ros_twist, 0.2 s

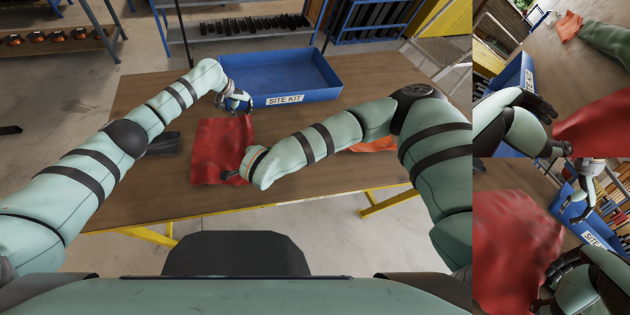R 369 -42 58, 0 2 -100, 100 -7 0, 36, tips 13 15 104, 17 63 105, 4 63 105. L 587 -19 67, -1 -1 -100, -37 93 0, 36, tips 13 -15 105, 18 -63 105, 4 -64 105. Base. Head 0 55. Camera 100 -1 557, 52 0 -86, 0 -100 0

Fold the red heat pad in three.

right_twist: {linear: {x: -0.005, y: 0.006, z: 0.020}, angular: {x: -0.01, y: 0.00, z: 0.04}}
right_gripper: {position: 0.036}
right_thumb: {thumb_x: 0.000, thumb_y: 0.000, thumb_z: 0.000}
right_index: {index_x: 0.000, index_y: 0.000, index_z: 0.000}
right_middle: {middle_x: 0.000, middle_y: 0.000, middle_z: 0.000}
left_twist: {linear: {x: -0.058, y: 0.084, z: 0.055}, angular: {x: 0.02, y: 0.00, z: 0.46}}
left_gripper: {position: 0.036}
left_thumb: {thumb_x: 0.000, thumb_y: 0.000, thumb_z: 0.000}
left_index: {index_x: 0.000, index_y: 0.000, index_z: 0.000}
left_middle: {middle_x: 0.000, middle_y: 0.000, middle_z: 0.000}
cmd_vel: {linear: {x: 0.000, y: 0.000}, angular: {z: 0.00}}
head: {pan: 0.00, tilt: 0.00}
